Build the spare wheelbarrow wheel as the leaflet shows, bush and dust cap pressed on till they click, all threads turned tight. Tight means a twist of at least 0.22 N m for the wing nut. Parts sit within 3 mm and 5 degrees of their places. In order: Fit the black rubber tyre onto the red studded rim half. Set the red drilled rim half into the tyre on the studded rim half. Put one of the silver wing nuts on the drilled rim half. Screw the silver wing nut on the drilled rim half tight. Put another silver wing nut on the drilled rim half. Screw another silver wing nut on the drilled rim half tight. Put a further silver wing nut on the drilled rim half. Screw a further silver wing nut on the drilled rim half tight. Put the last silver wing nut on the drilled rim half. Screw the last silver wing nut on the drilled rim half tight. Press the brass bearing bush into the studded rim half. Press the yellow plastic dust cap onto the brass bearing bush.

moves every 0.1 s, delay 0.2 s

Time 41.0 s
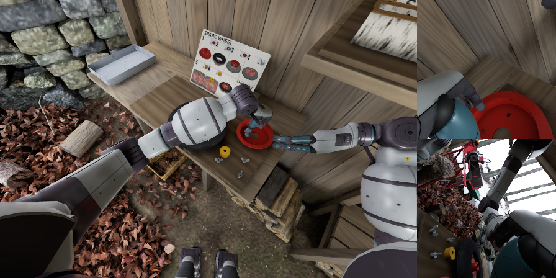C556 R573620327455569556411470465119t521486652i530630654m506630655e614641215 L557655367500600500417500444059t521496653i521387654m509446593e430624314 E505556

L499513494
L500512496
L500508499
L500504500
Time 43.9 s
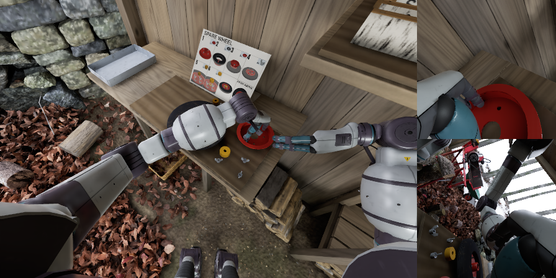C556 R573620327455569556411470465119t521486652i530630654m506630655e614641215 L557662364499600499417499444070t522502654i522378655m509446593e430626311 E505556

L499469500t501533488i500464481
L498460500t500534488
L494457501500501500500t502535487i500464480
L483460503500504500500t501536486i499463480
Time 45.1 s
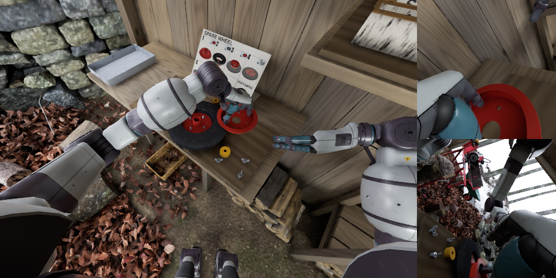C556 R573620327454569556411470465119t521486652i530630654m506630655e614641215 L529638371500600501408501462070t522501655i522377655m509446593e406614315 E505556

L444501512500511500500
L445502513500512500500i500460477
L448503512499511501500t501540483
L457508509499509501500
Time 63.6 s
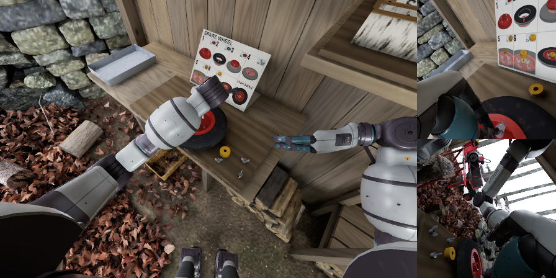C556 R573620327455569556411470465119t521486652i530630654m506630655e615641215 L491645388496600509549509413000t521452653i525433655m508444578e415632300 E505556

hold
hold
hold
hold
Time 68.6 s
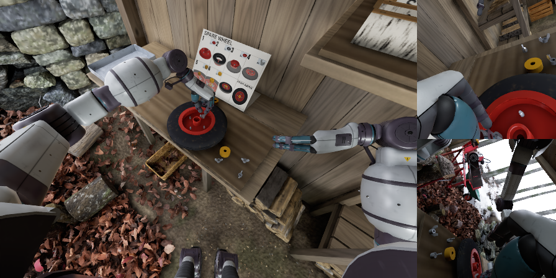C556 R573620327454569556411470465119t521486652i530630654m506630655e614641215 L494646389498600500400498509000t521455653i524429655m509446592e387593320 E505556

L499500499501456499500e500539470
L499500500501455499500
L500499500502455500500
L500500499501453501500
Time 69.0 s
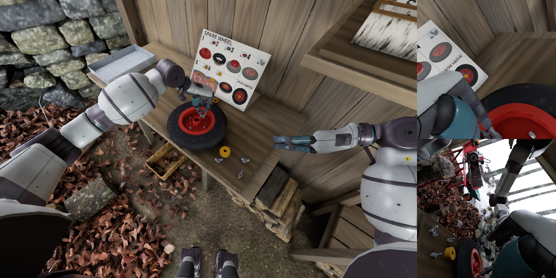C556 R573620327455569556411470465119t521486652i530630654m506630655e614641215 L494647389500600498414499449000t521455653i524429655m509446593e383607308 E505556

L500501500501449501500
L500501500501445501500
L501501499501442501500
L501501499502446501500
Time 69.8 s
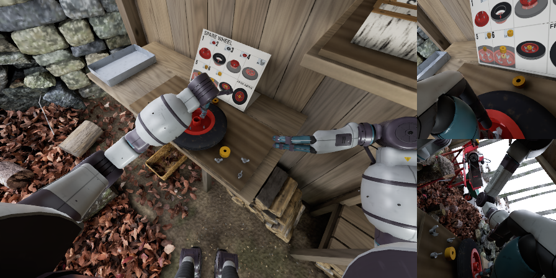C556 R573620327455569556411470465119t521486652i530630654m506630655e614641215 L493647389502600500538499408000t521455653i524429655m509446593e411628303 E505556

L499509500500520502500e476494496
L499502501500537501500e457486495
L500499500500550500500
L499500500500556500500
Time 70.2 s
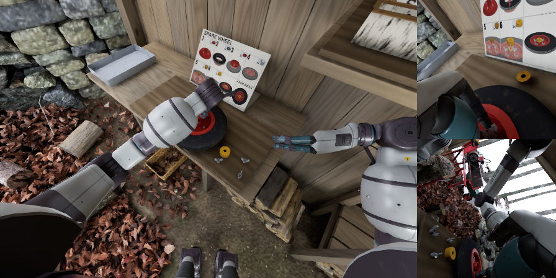C556 R573620327455569556411470465119t521486652i530630654m506630655e614641215 L494652388500600500539500408000t521455653i524429655m509446593e411629302 E505556

L500499500500557499500e448466500
L500499500500554498500
L500499500499549498500
L500500500499545498500
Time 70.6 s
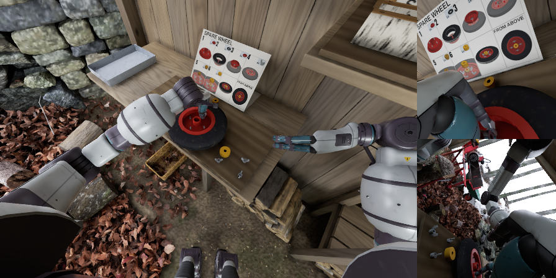C556 R573620327455569556411470465119t521486652i530630654m506630655e615641215 L494652389498600500457499410000t522456654i524427656m509446593e387615303 E505556

L500499501499543498500t499500500i501502499
L500500501499543499500i501503499
L501500500499543499500
L501499500499544499500t499499499
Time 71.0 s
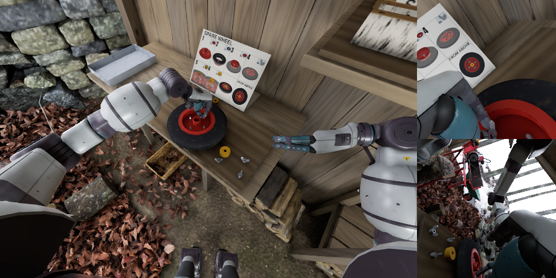C556 R573620327455569556411470465119t521486652i530630654m506630655e614641215 L494653389499600500416499446000t522456653i524427655m509446593e382607307 E505556

L501500500499546500500i500503499
L502500500499549500500t499498499i500504499
L501499500499554501500
L501499500499558501500
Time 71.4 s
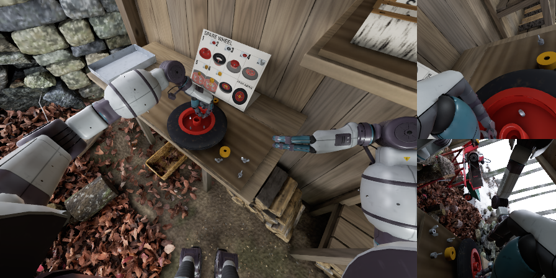C556 R573620327455569556411470465119t521486652i530630654m506630655e614641215 L494653389500600501400500506000t522456653i524427655m509446593e389601316 E505556

L502499500499560501500
L502499499499557502500e550476533
L502499499499549502500t498497500e539471529
L501499500500537502500t498496500e526469523
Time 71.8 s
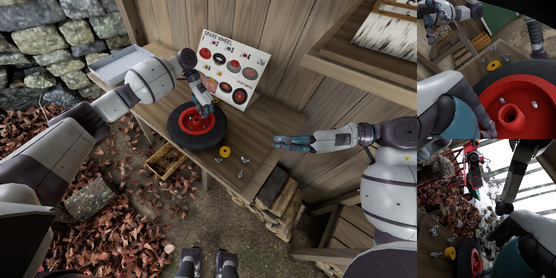C556 R573620327455570556411470465119t521486652i530630654m506630655e614641215 L494653389501600501435500576000t522456653i524428655m509446593e407596329 E505556

L500499500500520501500
Lt498496499
Lt498496499
L501500500500500501500
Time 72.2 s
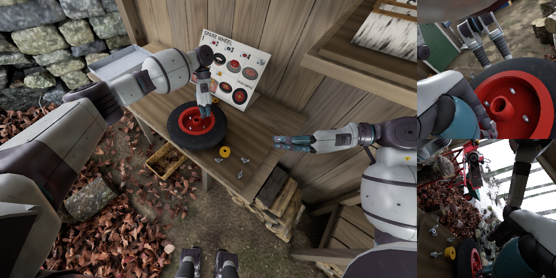C556 R573620327455569556411470465119t521486652i530630654m506630655e614641215 L494652389501600500482500598000t522456654i524429655m509446593e418586338 E505556

L501498500500496501500i500501500
L500493500500483500500
L499489500500468500500i499500500e471503490
L497487500500454499500t499497498i500499500e457506482
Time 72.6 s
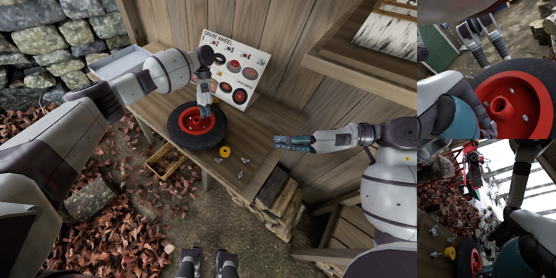C556 R573620327455569556411470465119t521486652i530630654m506630655e614641215 L494652389500600500480500598000t521455654i524430655m509446593e418586338 E505556

L498488500500446499500t500499499i500498500e448510475
L498493500500442498500t501502500e445513469
L499497500501444498500t501503501e447512468
L499498501501449498500
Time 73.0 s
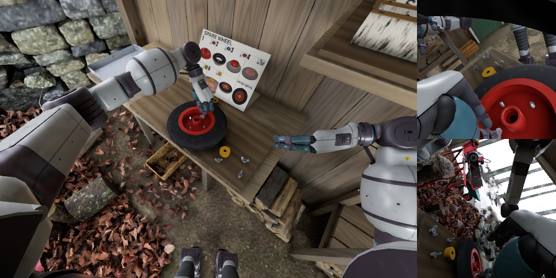C556 R573620327454569556411470465119t521486652i530630654m506630655e614641215 L494648389498600500429499570000t520452652i524430655m509446593e403588331 E505556

L500499500501453498500
L501500499501455498500
L501499499501457498500e481521472
L501500499501458498500e497543467
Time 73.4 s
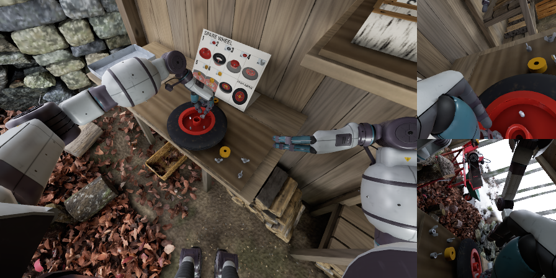C556 R573620327454569556411470465119t521486652i530630654m506630655e614641215 L493647389498600499400498504000t521455653i524429655m509446593e385591320 E505556

L500501499501457499500e505548468
L499500500502456500500
L500500501502455500500
L501500500501452500500
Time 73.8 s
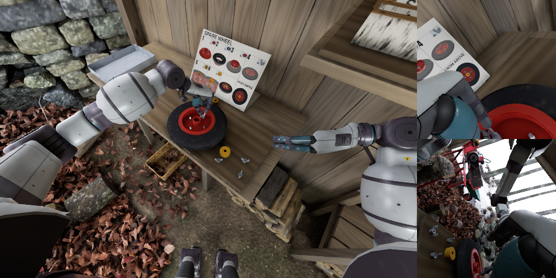C556 R573620327455569556411470465119t521486652i530630654m506630655e614641215 L494647388500600498416499445000t521455653i524429655m509446593e382604309 E505556

L501501500501448500500
L501500500501445501500
L500501500501442502500
L501507499501447502500
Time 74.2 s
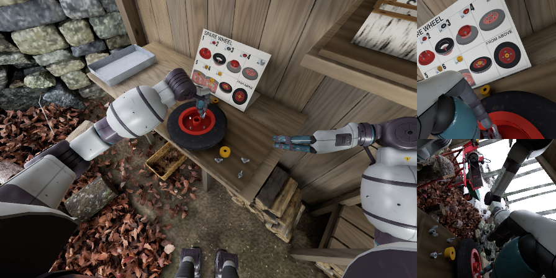C556 R573620327455569556411470465119t521486652i530630654m506630655e615641215 L494647389501600499469499405000t521455653i524429655m509446593e389616304 E505556

L501517499501456502500
L500518499501482502500e521509499
L500510500501512502500e486494499
L498502501500537502500e458482498
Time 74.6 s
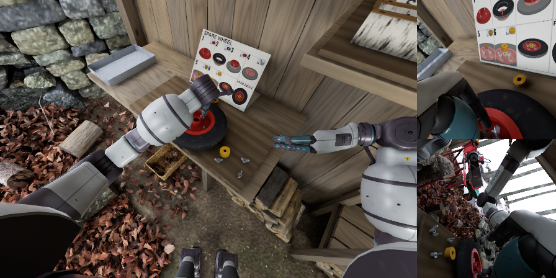C556 R573620327455569556411470465119t521486652i530630654m506630655e614641215 L493651388502600500545499411000t521455653i524429655m509446593e411629303 E505556

L499501500500551501500
L499500500500556500500
L500500500500555500500
L500500500499552499500i500502500e462465505
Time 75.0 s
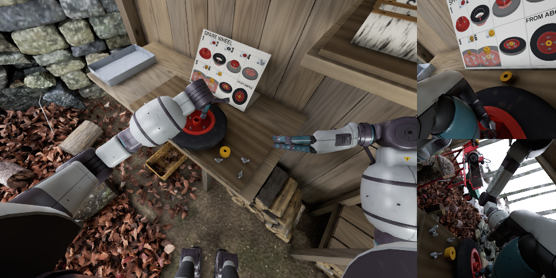C556 R573620327455569556411470465119t521486652i530630654m506630655e615641215 L494652389499600500502500400000t522455653i524427655m509446593e399623303 E505556

L500499500499548498500
L500500501499544498500i500503500
L500501500499542499500
L499500500499542499500t498499500
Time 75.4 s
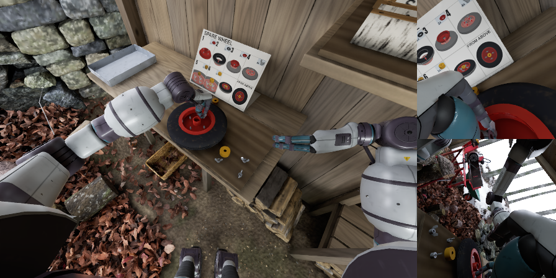C556 R573620328455569556411470465119t521486652i530630654m506630655e614641215 L494652389499600500429499430000t522456653i524427656m509446593e382607307 E505556

L499500501499542499500i500504499
L500501501499543500500i501504498
L500501501499545500500t499499499i501505498
L500500501499548500500
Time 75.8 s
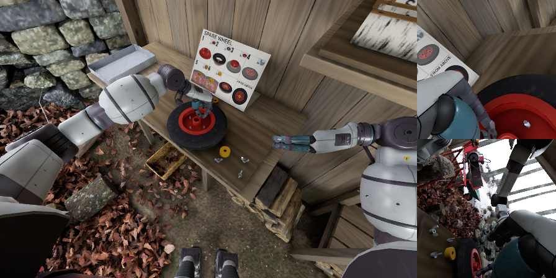C556 R573620328455569556411470465119t521486652i530630654m506630655e614641215 L493652389499600500403500474000t521456654i524427656m509446593e383602312 E505556

L500500500499553500500
L501500500499557501500
L501500500499560502500i501505499
L501500500499558502500e551476534
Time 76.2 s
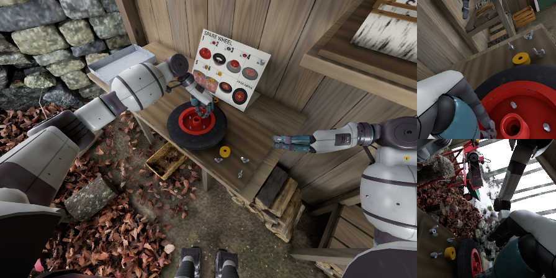C556 R573620327455569556411470465119t521486652i530630654m506630655e614641215 L494653389501600501408500540000t521456653i524427655m509446593e396598322 E505556

L500499500500550502500e541475528
L500498500500535502500t499498500e526473521
L500493500499506501500e502479510
L499489501499479501500t499497500e480492498
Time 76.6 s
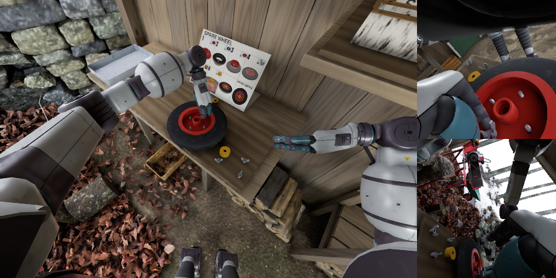C556 R573620327455570556411470465119t521486652i530630654m506630655e614641215 L493653389501600501464500593000t521456653i524429655m509446593e414590334 E505556

L498488500500460500500e464506485
L499489500500450499500i500501499e455516475
L499490500500445499500t501501500i499498500
L499497499500444499500i499497501
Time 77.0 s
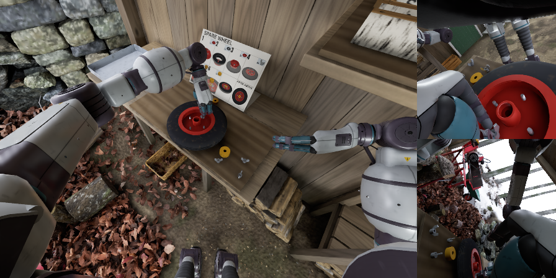C556 R573620327454569556411470465119t521486652i530630654m506630655e614641215 L494649388499600500448499585000t520454653i525432654m509446593e409586334 E505556

L500499500501447498500
L500498500501451497500i500498501
L500499500501454498500i500499500
L500500500501457498500
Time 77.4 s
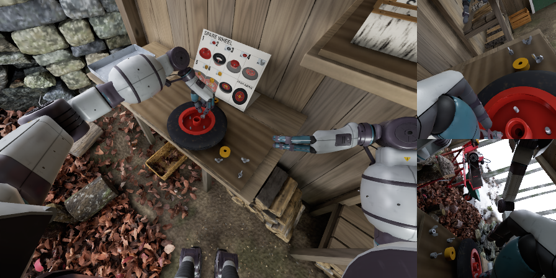C556 R573620327454569556411470465119t521486652i530630654m506630655e614641215 L494647389498600500401498516000t521455653i524429655m509446593e386592320 E505556

L501500499501459498500e481510479
L501500499501460499500
L501500499501460499500
L500500500502459500500
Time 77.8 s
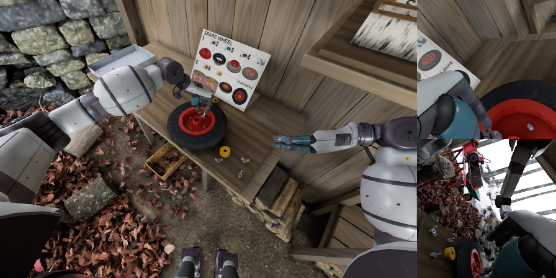C556 R573620327454569556411470465119t521486652i530630654m506630655e614641215 L493647389499600499407499463000t521455653i524428655m509446593e379594314 E505556

L500501499501457500500
L501500500501453500500
L501500500501449500500
L501500500501445501500
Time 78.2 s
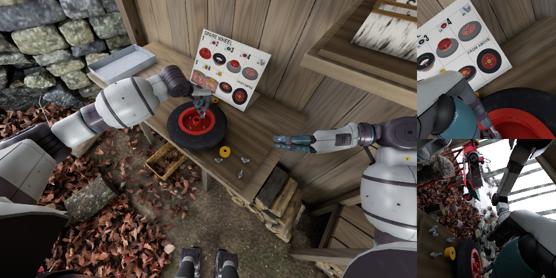C556 R573620327455569556411470465119t521486652i530630654m506630655e614641215 L493647389500600499443499418000t521455653i524428655m509446593e380601309 E505556

L501502500501444501500e553530509
L501510500501450502500
L501518499501462502500
L500517499500491502500
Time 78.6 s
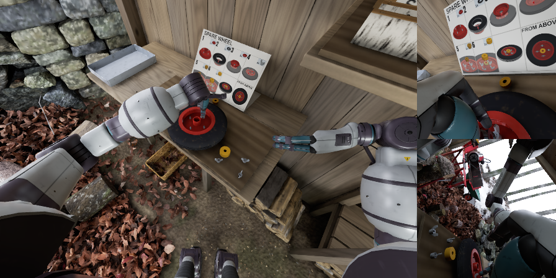C556 R573620327455569556411470465119t521486652i530630654m506630655e614641215 L494647389502600499515499401000t521455653i524428655m509446593e395614310 E505556

L500507500501520502500e479491497
L499501500501542502500e455476496
L499500500500553501500
L499500500499555500500i500502500
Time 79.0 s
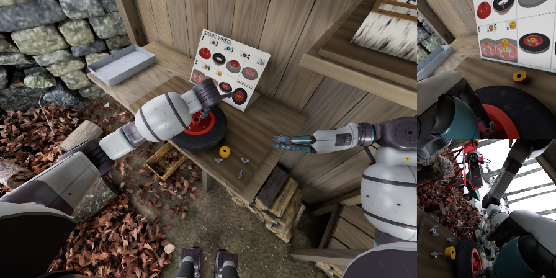C556 R573620327455569556411470465119t521486652i530630654m506630655e614641215 L493652389500600500532500405000t521455653i524427655m509446593e401618309 E505556

L500500500499553499500i500503500
L500500500500548499500e469469502
L500500500500544498500t498500500i500503499
L500501500499541498500i501504499
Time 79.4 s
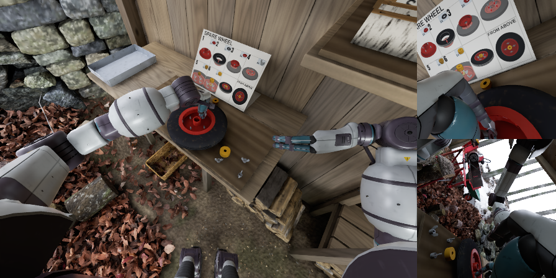C556 R573620327455569556411470465119t521486652i530630654m506630655e614641215 L494653389498600500459499409000t522456653i524427656m509446593e384606309 E505556

L500500500499540499500i501503498e495475513
L500500500499539499500t499499499i501503498e499467520
L499500501499539500500e506471522
L499500501499540500500i500503499
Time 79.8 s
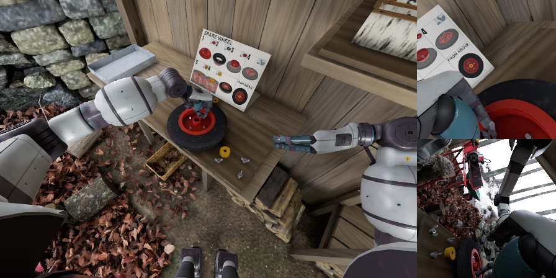C556 R573620327455569556411470465119t521486652i530630654m506630655e615641215 L494652389499600501415500447000t521456654i524428655m509446593e378595312 E505556

L500500500499541500500
L500500500499542500500i500504500
L500500500499547500500
L500501500499553501500t499499500e548493531
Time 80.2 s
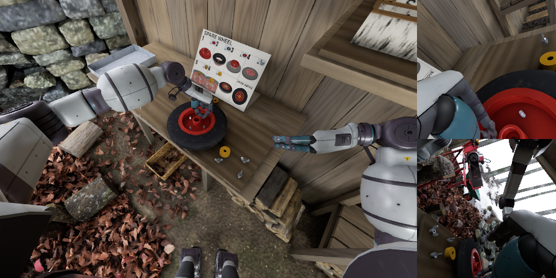C556 R573620327455569556411470465119t521486652i530630654m506630655e614641215 L494653389500600501400500501000t521456653i524428655m509446593e383588320 E505556

L501501500499557502500
L501500500499559502500
L501501500499555502500i501505498e552481528
L500500500499546502500t500498500
